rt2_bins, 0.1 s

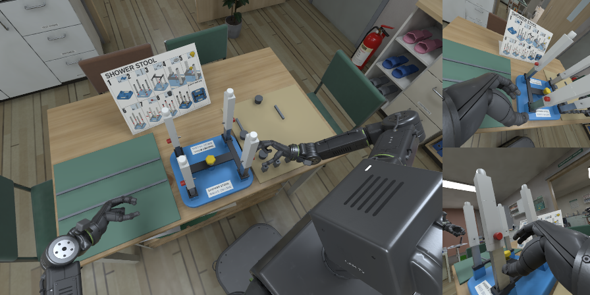R 367 -181 903, 21 93 -31, 85 -2 52, 51, tips 12 8 105, 20 71 105, 5 71 106, -8 34 55, -18 33 50. L 462 276 997, -34 -83 -44, -91 17 39, 36, tips 13 -15 104, 19 -63 106, 5 -64 105, -8 -34 55, -18 -33 50. Base. Camera 182 183 1683, 35 -31 -88, -63 -77 2

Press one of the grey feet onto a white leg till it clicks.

0 131 128 123 113 130 130 91 128 128 128 128 128 128 128 128 128 128 128 128 128 128 128 128 128 128 128 128 128 141 128 128 128 128 128 128 128 128 128 128 128 128 128 128 128 128 128 128
